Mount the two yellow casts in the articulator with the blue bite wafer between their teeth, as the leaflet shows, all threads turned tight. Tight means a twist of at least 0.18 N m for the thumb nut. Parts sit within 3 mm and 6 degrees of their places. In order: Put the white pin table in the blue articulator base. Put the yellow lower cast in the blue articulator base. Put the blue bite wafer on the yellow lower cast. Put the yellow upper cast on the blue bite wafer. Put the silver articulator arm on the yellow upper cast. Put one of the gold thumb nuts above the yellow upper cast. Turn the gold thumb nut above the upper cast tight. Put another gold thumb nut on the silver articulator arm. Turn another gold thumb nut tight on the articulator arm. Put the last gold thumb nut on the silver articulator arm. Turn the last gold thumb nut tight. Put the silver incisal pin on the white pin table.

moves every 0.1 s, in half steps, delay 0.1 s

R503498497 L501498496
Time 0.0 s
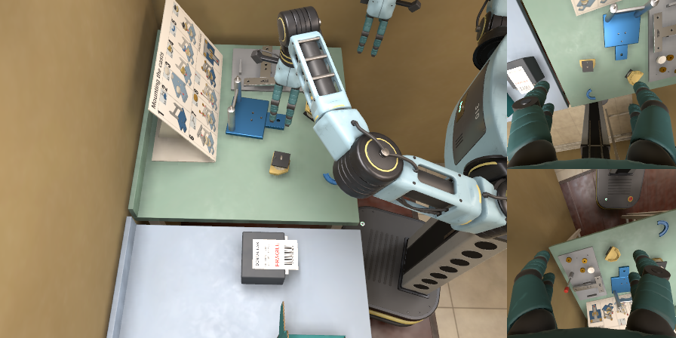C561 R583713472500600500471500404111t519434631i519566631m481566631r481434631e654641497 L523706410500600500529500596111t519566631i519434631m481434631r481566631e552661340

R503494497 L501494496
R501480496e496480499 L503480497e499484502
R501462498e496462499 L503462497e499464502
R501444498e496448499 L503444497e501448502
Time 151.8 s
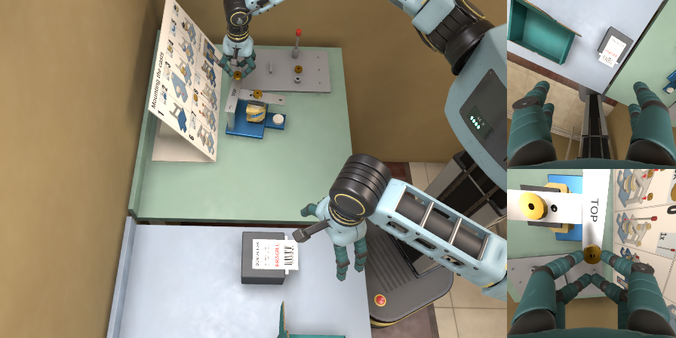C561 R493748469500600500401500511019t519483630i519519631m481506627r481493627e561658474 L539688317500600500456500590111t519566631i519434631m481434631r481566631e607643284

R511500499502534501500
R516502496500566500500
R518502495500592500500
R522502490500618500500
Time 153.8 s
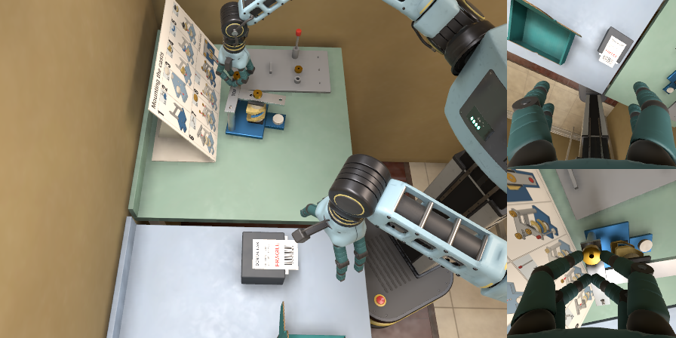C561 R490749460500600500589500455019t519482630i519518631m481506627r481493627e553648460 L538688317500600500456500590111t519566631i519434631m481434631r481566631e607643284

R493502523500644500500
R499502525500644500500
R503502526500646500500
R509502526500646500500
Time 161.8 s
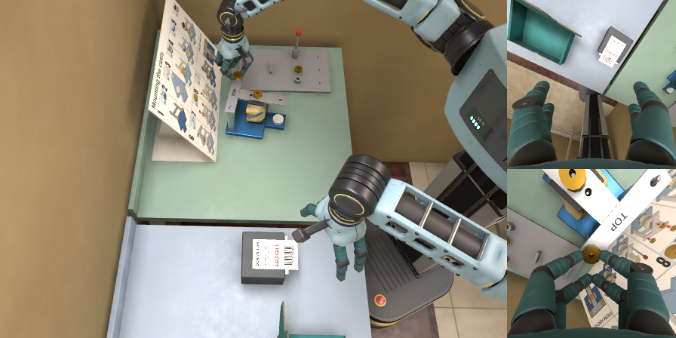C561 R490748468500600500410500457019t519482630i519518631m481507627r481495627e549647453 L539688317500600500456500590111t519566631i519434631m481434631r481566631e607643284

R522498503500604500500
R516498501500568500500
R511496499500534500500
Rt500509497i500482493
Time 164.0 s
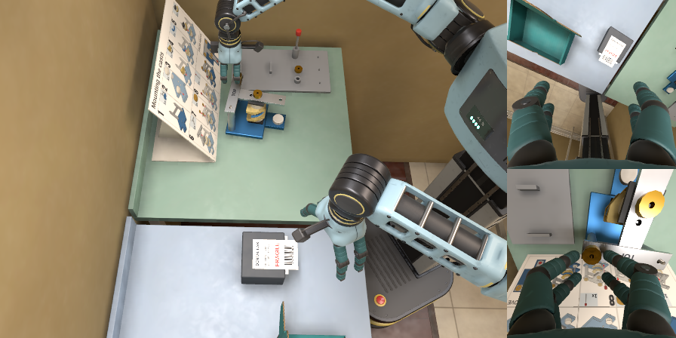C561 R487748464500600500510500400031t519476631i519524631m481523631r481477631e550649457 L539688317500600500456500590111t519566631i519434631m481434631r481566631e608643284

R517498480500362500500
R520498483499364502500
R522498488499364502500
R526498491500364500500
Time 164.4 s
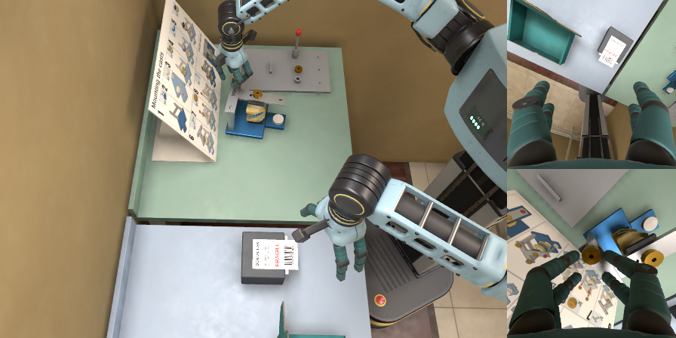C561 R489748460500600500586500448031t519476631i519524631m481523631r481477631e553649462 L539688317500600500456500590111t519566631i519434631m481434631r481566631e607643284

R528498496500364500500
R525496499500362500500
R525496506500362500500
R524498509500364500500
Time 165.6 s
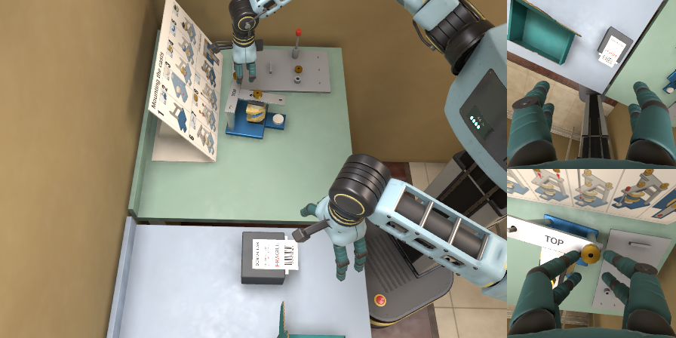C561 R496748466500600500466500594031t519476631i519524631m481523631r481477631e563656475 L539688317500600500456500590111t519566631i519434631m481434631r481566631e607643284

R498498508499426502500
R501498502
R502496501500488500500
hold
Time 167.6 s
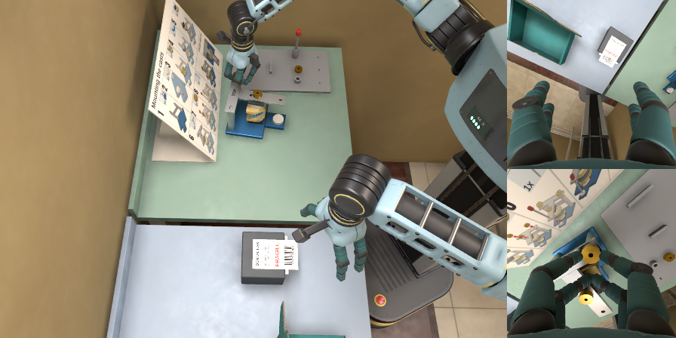C561 R495749460500600500580500560020t518481630i519518631m481506627r481494627e559651470 L539688317500600500456500590111t519566631i519434631m481434631r481566631e607643284

R483498493500636500500
R482496497500636500500
R480498502502636501500
R481498507502636501500
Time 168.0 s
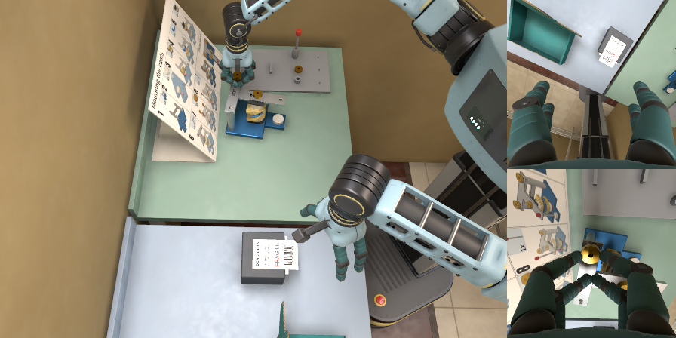C561 R491749459500600500599500483020t518481630i519518631m481506627r481494627e555649464 L538688317500600500456500590111t519566631i519434631m481434631r481566631e607643284

R484498512500636500500
R487498515500634500500
R490498518500634500500
R494498521502636501500
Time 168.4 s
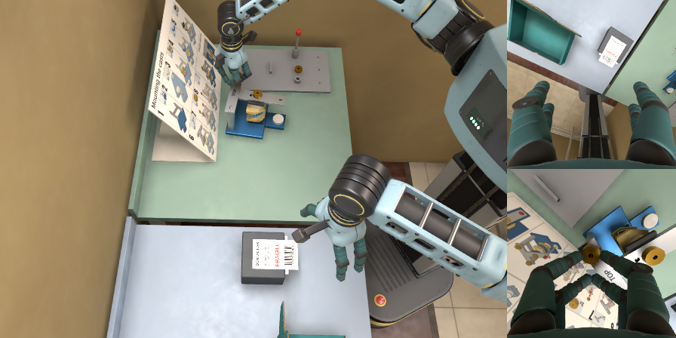C561 R488749461500600500556499417020t518481630i519518631m481506627r481494627e551650459 L538688317500600500456500590111t519566631i519434631m481434631r481566631e607643284

R499498523502636501500
R503498524502636501500
R509498524500636500500
R514498523500636500500
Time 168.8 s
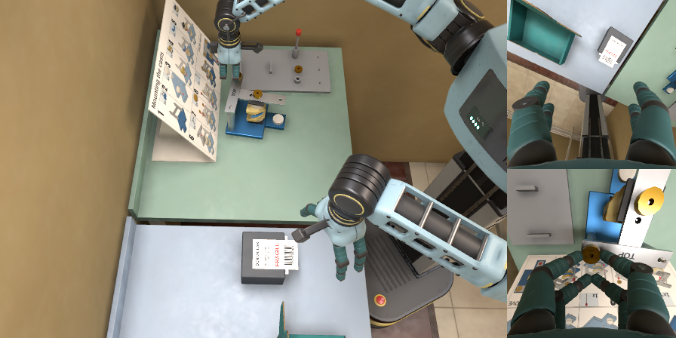C561 R487749465500600500487500401020t518481630i519518631m481506627r481494627e550649456 L538688317500600500456500590111t519566631i519434631m481434631r481566631e608643284

R519498520500634500500
R522498517500634500500
R525498514500636500500
R527498508501634498500
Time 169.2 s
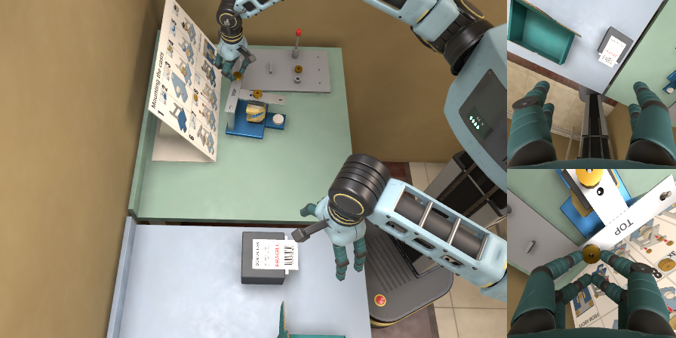C561 R489749468500600500414499449020t518482630i519519631m481506627r481494627e549647453 L538688317500600500456500590111t519566631i519434631m481434631r481566631e608643284

R526498504501624498500
R523498499501606498500
R517496499500570500500
R511496497e499500498
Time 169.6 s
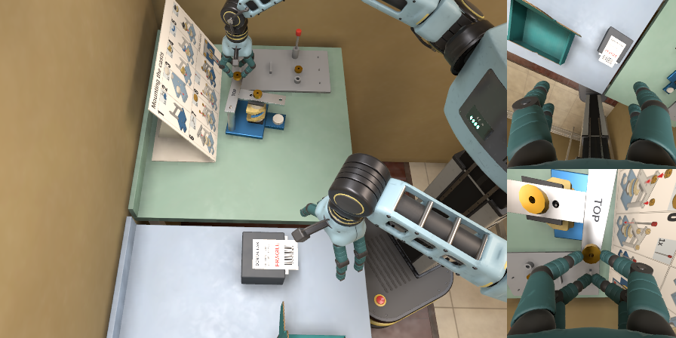C561 R492749469500600500401500513020t518482630i519519631m481506627r481494627e548644449 L538688317500600500456500590111t519566631i519434631m481434631r481566631e608643284

Ri499482493
Rt500508498i499484494m500499500r500501500
Rt500509497i499483493m500497499r500503499
Ri499482493
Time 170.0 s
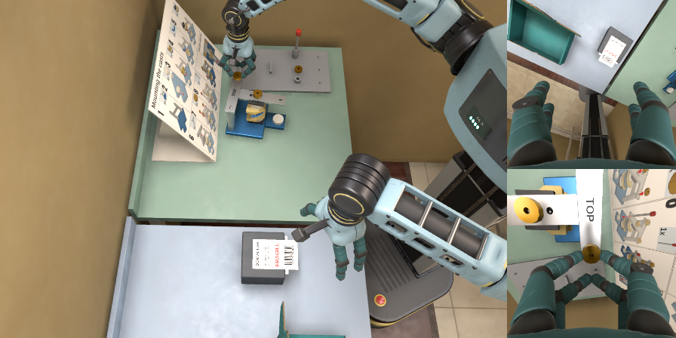C561 R493749469500600500401500517020t518482630i519519631m481507627r481493627e549644449 L538688317500600500456500590111t519566631i519434631m481434631r481566631e608644284

Ri499482493m500496498r500504498
Rt500507498i499486495m500497499r500503499
R504498499500498500500t500502500i500495499m500499500r500501500
R504498499500494500500t500499500i500501500m500501500r500499500
R504498499500488500500t500497500i500503500m500503500r500497500
R502498499500478500500t500495500i500505500m500505500r500495500
R496498499500456500500
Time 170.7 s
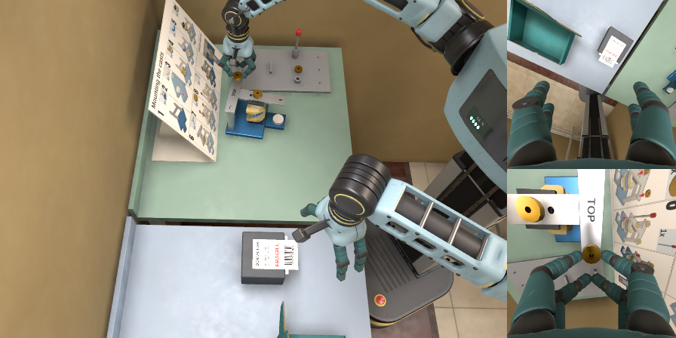C561 R493749469500600500401500514024t518480631i519521632m481508627r481492627e549644450 L539688317500600500456500590111t519566631i519434631m481434631r481566631e608644284

R490498499500430500500t500499499
R487498496500400500500t500501500i500500499m500508502r500492502
R483498493500378500500t500500501m500509503r500491503
R485496489499364502500t500499501m500510503r500490503
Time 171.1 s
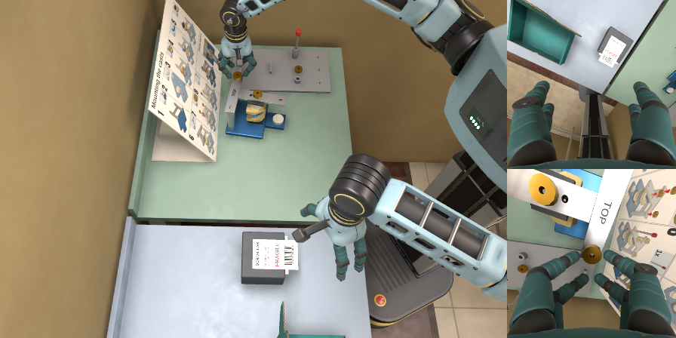C561 R491749469500600500403500477031t518477630i519524631m481513628r481488628e549646452 L539688317500600500456500590111t519566631i519434631m481434631r481566631e607644284

R486496485499360502500m500507502r500493502
R491496481499360502500r500495501
R494498477502360501500m500503501
R499498477500360500500
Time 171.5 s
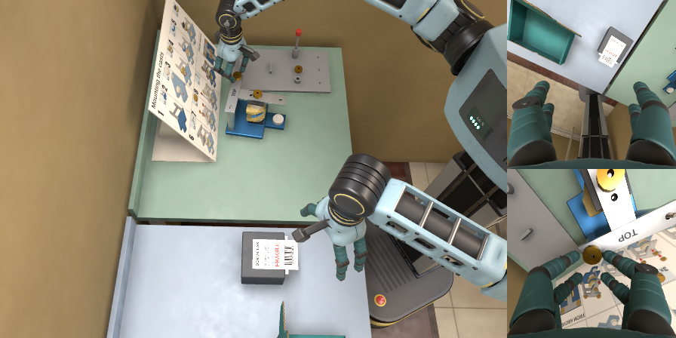C561 R488749467500600500450500413031t518476631i519523631m481522631r481478631e550649455 L539688317500600500456500590111t519566631i519434631m481434631r481566631e608644284

R501498475500360500500t501500500
R507496477499360502500
R513496479499358502500
R518496481499358502500
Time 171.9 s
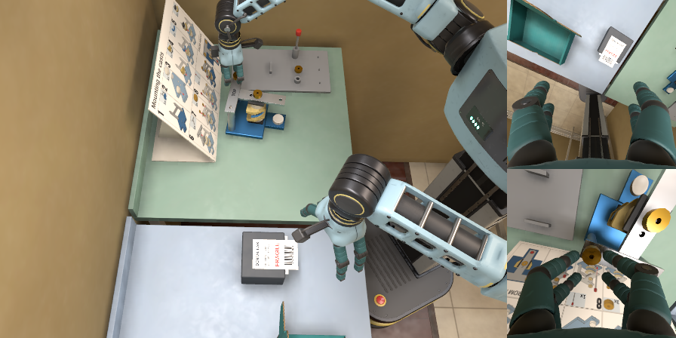C561 R488749462500600500542500409031t519476631i519523631m481523631r481477631e552650459 L538688317500600500456500590111t519566631i519434631m481434631r481566631e607644284

R522498484500360500500
R523498486500360500500
R526498491500360500500
R526498495500360500500
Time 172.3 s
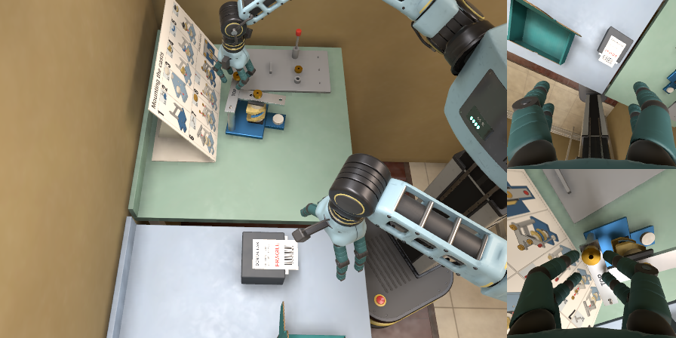C561 R491749460500600500596500472031t519476631i519523631m481523631r481477631e555650464 L539688317500600500456500590111t519566631i519434631m481434631r481566631e607644284

R527498502500360500500
R527498508500360500500
R524496511500360500500
R521496515500360500500
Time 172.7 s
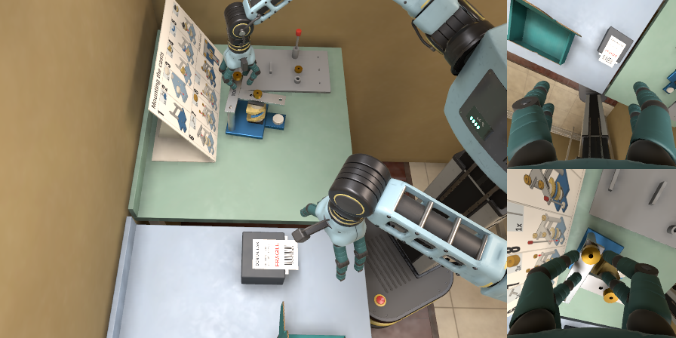C561 R495749460500600500585500553031t519476631i519523631m481523631r481477631e559651470 L539688317500600500456500590111t519566631i519434631m481434631r481566631e607644284

R518498518500360500500
R511498518500370500500
R507498517500388500500
R505496512500426500500
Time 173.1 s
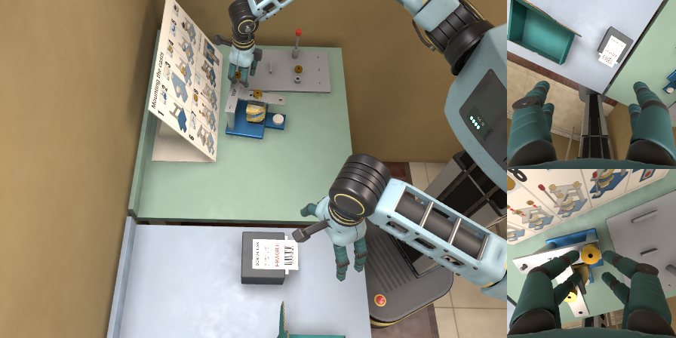C561 R497749463500600500520500598031t519476631i519523631m481523631r481477631e562654474 L539688317500600500456500590111t519566631i519434631m481434631r481566631e607644284

R505498506
hold
hold
hold
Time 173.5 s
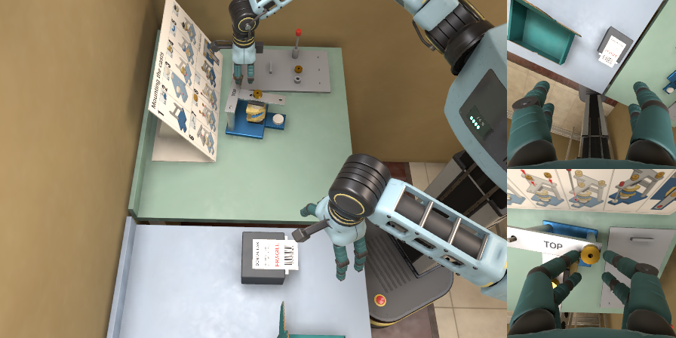C561 R497749465500600500496500600031t519476631i519523631m481523631r481477631e562655475 L539688317500600500456500590111t519566631i519434631m481434631r481566631e607644284

R504496499500504500500t500506500i500495501m500495500r500504501
R505496497500508500500i500491501
R504496495500516500500i500496500m500495500r500505500
R504496493500530500500t500501500i500495500m500495500r500506500
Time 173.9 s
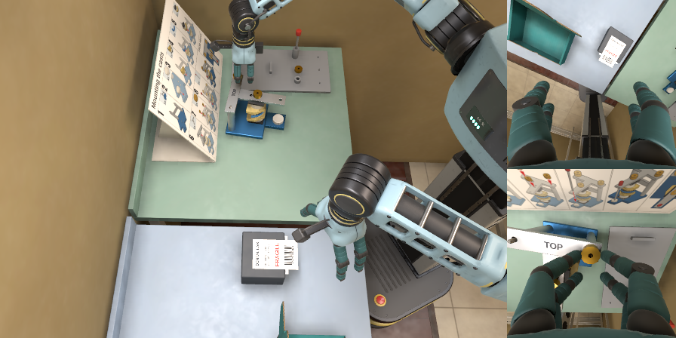C561 R497749464500600500501500600022t519480632i519519632m481519631r481480631e562654475 L539688317500600500456500590111t519566631i519434631m481434631r481566631e607644284

R503496490500556500500t500503499i500496499m500497499r500504499
R500496485500584500500t500507497i500489496m500492497r500509497
R497496482500608500500t500512496i500483494m500487495r500513495
R493496481502622501500t500512495i500482493m500486494r500513494e480488475
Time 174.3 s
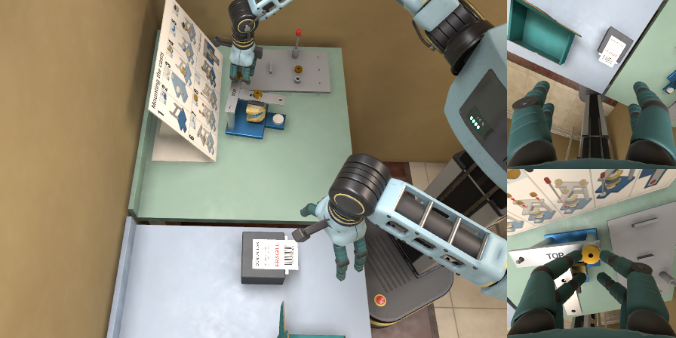C561 R496749462501600500543500590020t519481631i519518631m481512629r481488629e561653473 L539688317500600500456500590111t519566631i519434631m481434631r481566631e607644284

R490496484502628501500t500512496i500482493m500490496r500510496
R488496486501630502500i500482493
R486496490499630502500
R483496495499630502500r500504498
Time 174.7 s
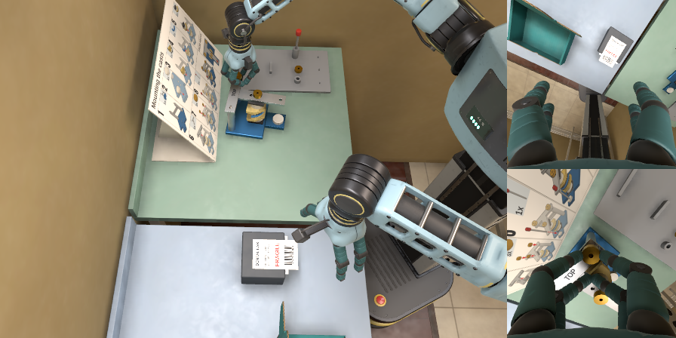C561 R494749460500600500594500535020t519481631i519518631m481506627r481494627e557651468 L538688317500600500456500590111t519566631i519434631m481434631r481566631e608643284

R484496499500630500500
R482496503500628500500
R486496506502620501500
R489496507502604501500
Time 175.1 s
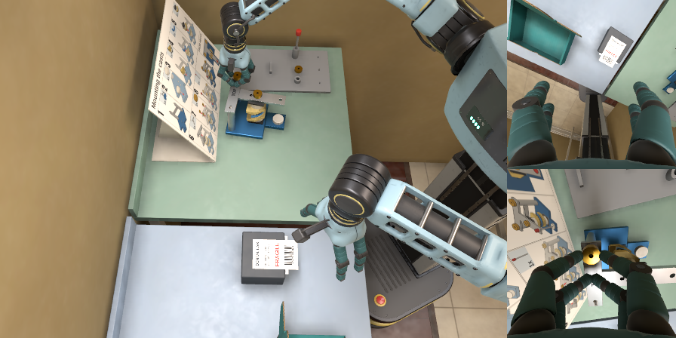C561 R490749460500600500592500460020t519482631i519518631m481507627r481494627e554650463 L538688317500600500456500590111t519566631i519434631m481434631r481566631e608643284

R496496507502570501500
hold
hold
hold
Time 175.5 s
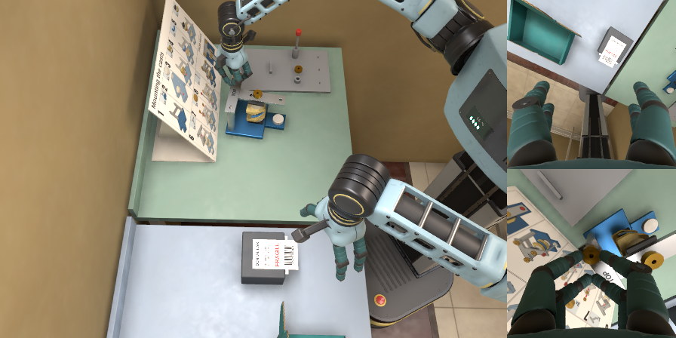C561 R489749461500600500575500434020t519482631i519518631m481507627r481494627e553649461 L538688317500600500456500590111t519566631i519434631m481434631r481566631e608643284

hold
R504496501500506500500t500518493i500472486m500487493r500513493
R503496503500516500500t500526488i500462477m500477485r500523485
R501496504500528500500t500526487i500461475m500477484r500523484
R501496504500538500500t500526487i500460475m500476484r500524484
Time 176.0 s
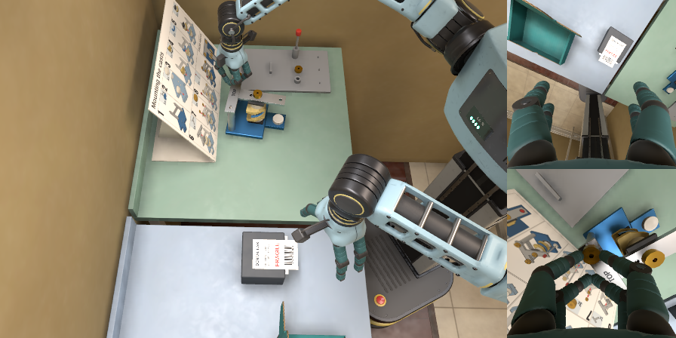C561 R488749461500600500571500430018t518483631i519518631m481505626r481495627e552650460 L538688317500600500456500590111t519566631i519434631m481434631r481566631e608643284

R500496506500550500500
R500496508500560500500
R502496509502566501500
R501496511502566501500
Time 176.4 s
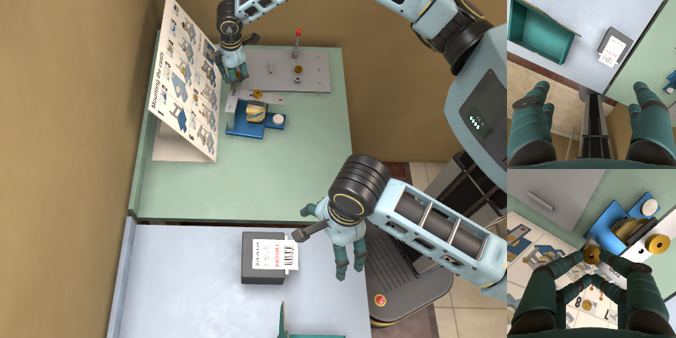C561 R488749462500600499546499411018t518483630i519518631m481505626r481495626e551650459 L538688317500600500456500590111t519566631i519434631m481434631r481566631e608643284

R503496509502558501500
R504496507500548500500
R505496506500540500500
R505496506500538500500
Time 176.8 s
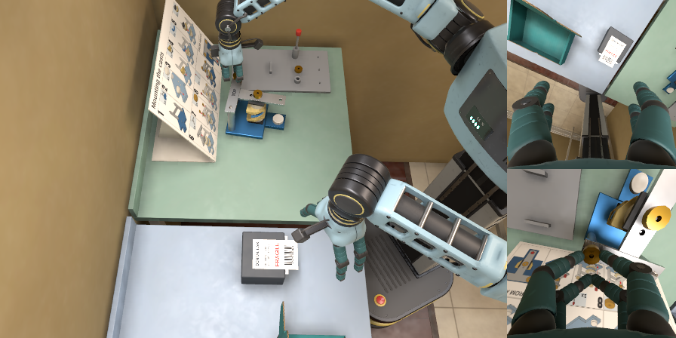C561 R487749464500600500514500401018t518483630i519518631m481505626r481495626e551650457 L538688317500600500456500590111t519566631i519434631m481434631r481566631e608643284

R505496506500538500500
R505496506500536500500
R506496506500536500500
R506496506502536501500
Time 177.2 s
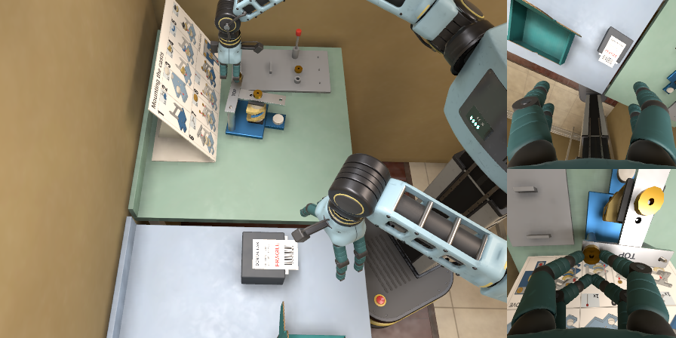C561 R487749465500600499491499400018t518483630i519518631m481505626r481495626e550649457 L538688317500600500456500590111t519566631i519434631m481434631r481566631e608643284

R506496506502538501500
R506496506501538498500
R507496504500538500500
R507496504500536500500
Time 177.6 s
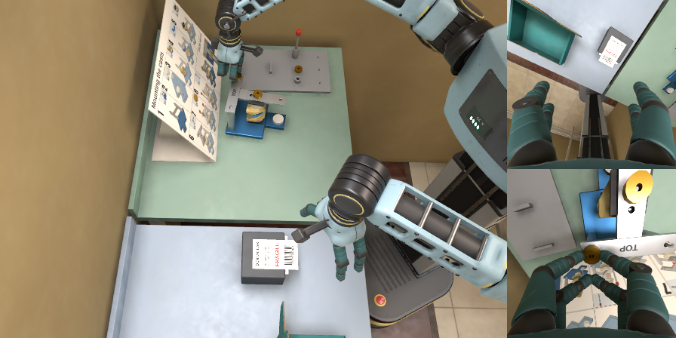C561 R487749466500600500469500405018t518483630i519518631m481505626r481495626e550649456 L538688317500600500456500590111t519566631i519434631m481434631r481566631e608643284

R507496504500536500500
R507496504500536500500
R509496505500538500500i499460475
R509496505502538501500i499460474
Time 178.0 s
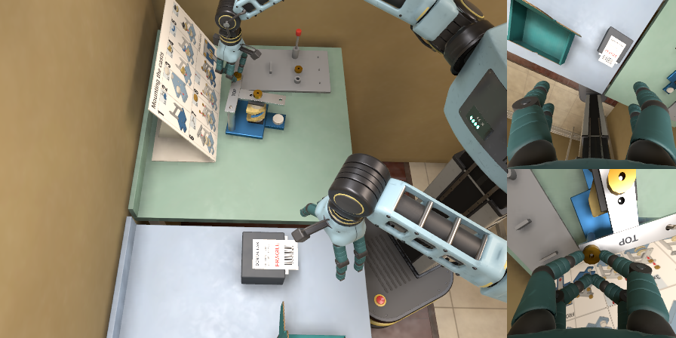C561 R488749467500600499449499414018t518483630i519518631m481505626r481495626e550649455 L538688317500600500456500590111t519566631i519434631m481434631r481566631e608643284

R509496505502538501500t501525488i499460474
R509496505501538498500i499460474
R510496503501536498500i499460474
R510496503500536500500t500525488i499460474
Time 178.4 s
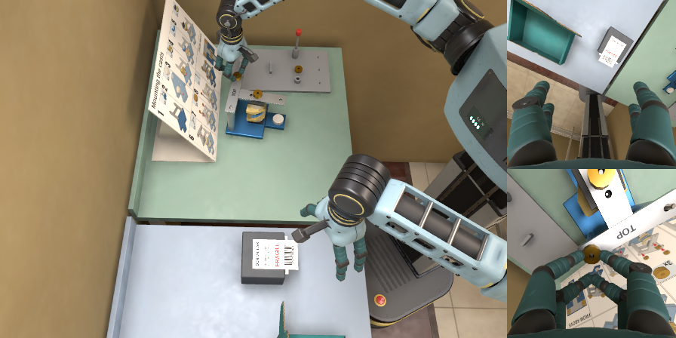C561 R488749467500600500432500426018t519483630i519518631m481505626r481495626e550648454 L538688317500600500456500590111t519566631i519434631m481434631r481566631e608643284

R510496503500536500500i499460474
R510496503500538500500i499460474
R510496503500538500500i499460474
R510496501500538500500i499460474
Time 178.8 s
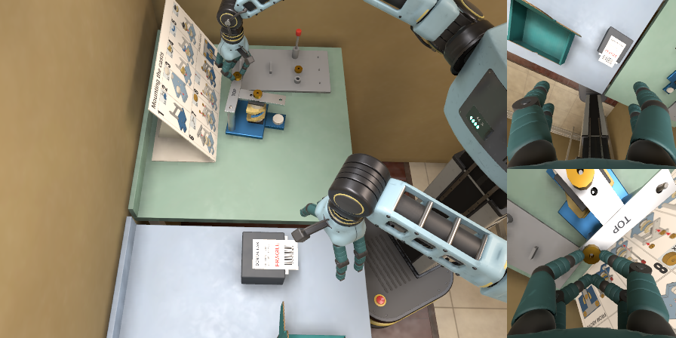C561 R489749468500600500418500443018t519483630i519518631m481505626r481495626e549647453 L538688317500600500456500590111t519566631i519434631m481434631r481566631e608643284

R510494501500538500500i499460474
R510496501500538500500i499460474
R510496501500538500500i499460474
R510496501500538500500i499460474
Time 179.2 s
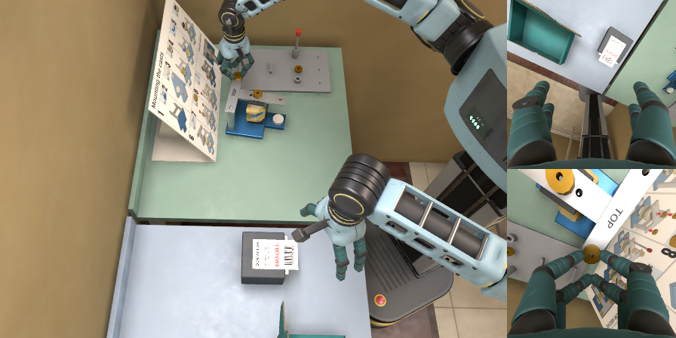C561 R490749469500600500407500463018t519483631i519518631m481505626r481495626e549646452 L538688317500600500456500590111t519566631i519434631m481434631r481566631e608643284

R510494501500538500500i499460474
R511494499500536500500i499460474
R508496500500524500500i499460474
Ri499460474
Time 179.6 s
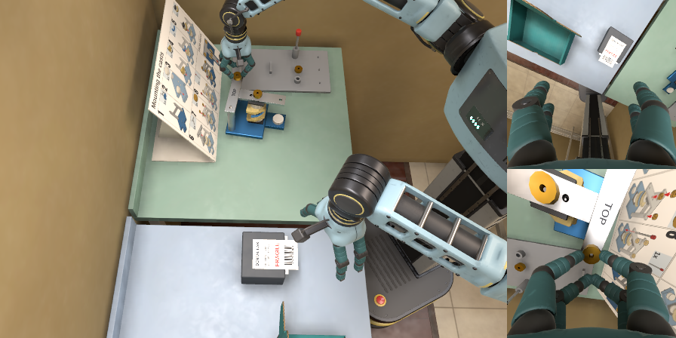C561 R491749469500600500401500487018t519483631i519518631m481505626r481495626e549645451 L538688317500600500456500590111t519566631i519434631m481434631r481566631e608643284

Ri499460474
R504496499501502498500i499460474
Ri499460474
Ri499460474
